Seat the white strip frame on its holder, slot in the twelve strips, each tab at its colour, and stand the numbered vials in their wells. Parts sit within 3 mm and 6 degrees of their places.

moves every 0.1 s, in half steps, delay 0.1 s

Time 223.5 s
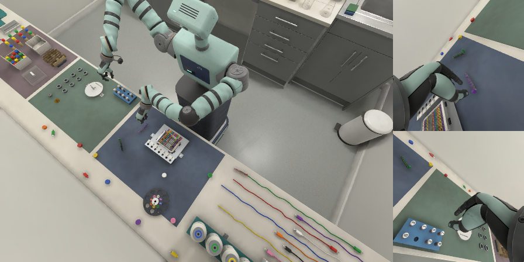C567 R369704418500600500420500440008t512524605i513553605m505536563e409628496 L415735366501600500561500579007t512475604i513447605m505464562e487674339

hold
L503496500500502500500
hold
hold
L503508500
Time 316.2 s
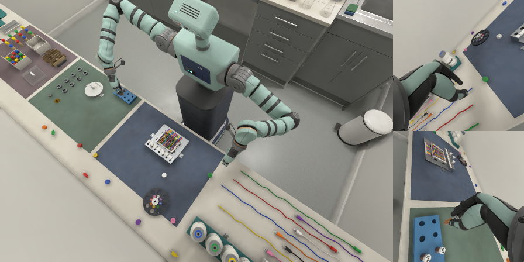C567 R379724409500600501511501401006t513529605i520545605m506550606e392650497 L529706297500600500553500585007t513475604i513447606m506463562e605692341

R557492424498518501500
R560496416498520501500t499506498
R563496417499518498500
R565496418497518500500t499507498
R566496420498518501500
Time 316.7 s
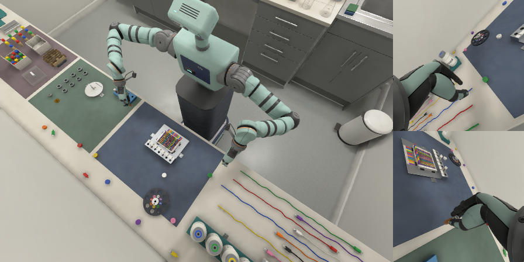C567 R395722387500600501495501400006t513529605i520545605m506550606e381680484 L528706297500600500553500585007t513475604i513447606m506463562e605692341

R564496421500516500500e489552380
R563496422499516498500
R563496422497518500500
R566496422498518501500
R564498424500516500500
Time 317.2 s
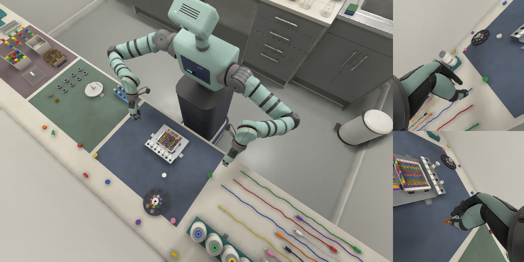C567 R413722363500600500478500402006t513529605i520545605m506550606e378692452 L529706297500600500553500585007t513475604i513447606m506463562e605692341

R563498422499516498500
R563496422499516498500
R561498423499516498500
R561498423499518498500
R561498423499518498500e568500410
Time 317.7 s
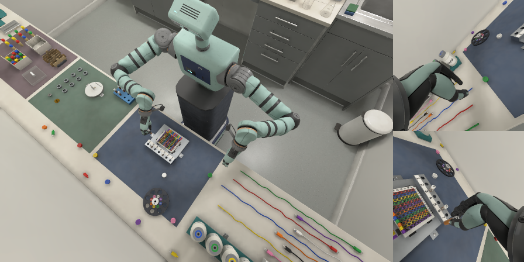C567 R430722341500600501463501407006t513530605i520545605m506550606e388692420 L529706296500600500553500585007t513475604i513447606m506463562e605692341

R560498422497516500500
R560498422497516500500
R561500423499518498500
R561502423499518498500
R557516427499516498500
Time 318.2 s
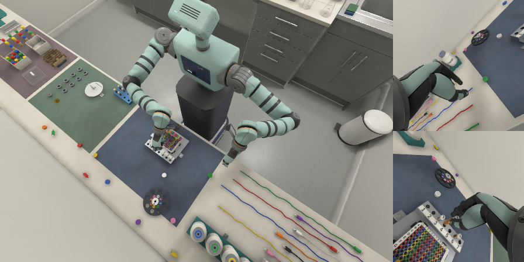C567 R448722318499600501449500414006t513530605i520545605m506550606e409689397 L529706296500600500553500585007t513475604i513447606m506463562e605692341

R547532438499514498500
R526542466499510498500
R506546492
R495530504t501506498m499494498
R495512504
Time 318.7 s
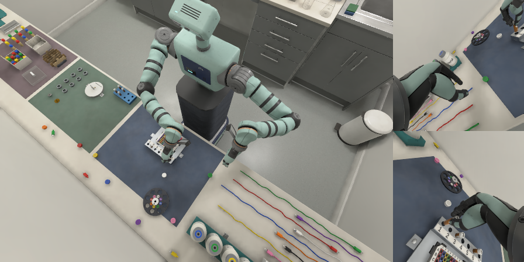C567 R457732306499600501441501419006t513530605i520545605m506550606e428690388 L529706296499600500553500585007t513475604i513447606m506463562e605692341

hold
hold
R500496503
Rt498505499
hold
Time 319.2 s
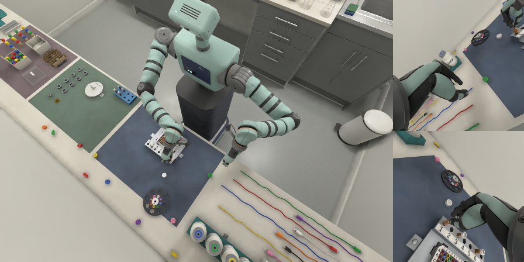C567 R456733306500600501441501419005t514530604i520545605m505550606e428691388 L529706296499600500553500585007t513475604i513447606m506463562e605692341

hold
R498496504
R497496505
hold
hold
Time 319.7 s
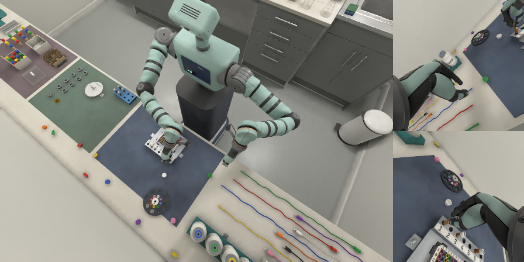C567 R456733306500600501441501419005t513530605i520545605m505550606e428691388 L529706296500600500553500585007t513475604i513447606m506463562e605692341

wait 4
R500498503498500501500
R501498502497500503500
R501500502498500504500
R501500504498500504500
R501500504
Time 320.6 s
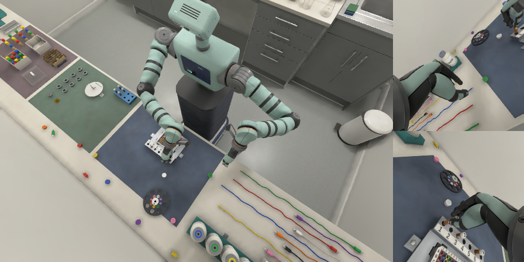C567 R456734306498600500441498419005t513530605i520545605m505550606e428692388 L529706296500600500553500585007t513475604i513447606m506463562e605692341

R501500502500500503500
R501502502500500503500
R500506503498500501500
R500512503
R498516504
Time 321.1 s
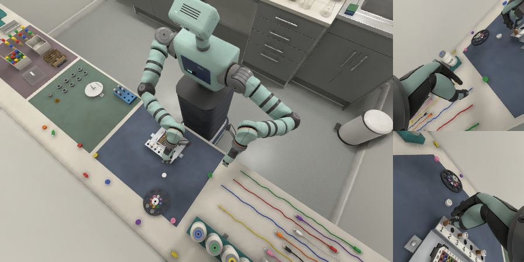C567 R456735306496600499441496419005t513530605i520545605m505550606e429692388 L529706296499600500553500585007t513475604i513447606m506463562e605692341

R498518504
R500514503
R501508504
hold
R500498503
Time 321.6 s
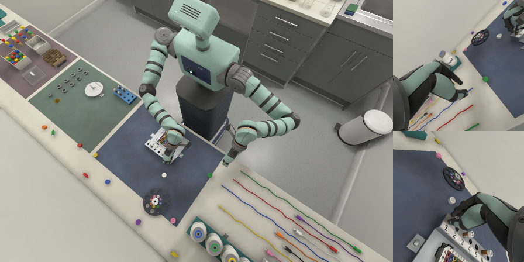C567 R456740306496600499441497419005t513530605i520545605m505550606e429695388 L529706296500600500553500585007t513475604i513447606m506463562e605692341

hold
hold
Rt498504499m500496499
R500496503t499501500m500499500
Rt500499500i500501500m500501500
Rt500499500i500502500
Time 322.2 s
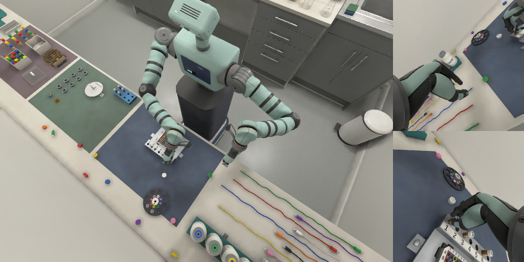C567 R456740306496600499441496419006t513529605i520545605m505550607e429695388 L529706296500600500553500585007t513475604i513447606m506463562e605692341

R498496504t500498499i500503500m500502499
Rt500498500i500503500m500503500
Rt500495500i500508501m500505500
Rt500495500i500509500m500505499
Ri500507500m500503499
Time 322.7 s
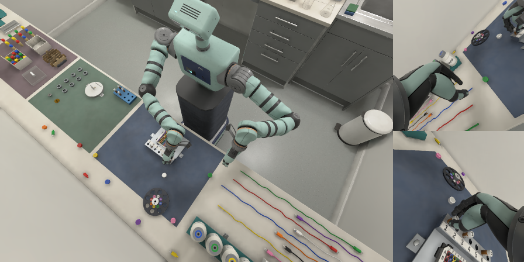C567 R456740306496600499441497419013t513526605i520549605m505554606e429695388 L529706296500600500553500585007t513475604i513447606m506463562e605692341

Rm500501499
R500494503
R500482503500500497500
R497466505502498493500
R490446516502494493500
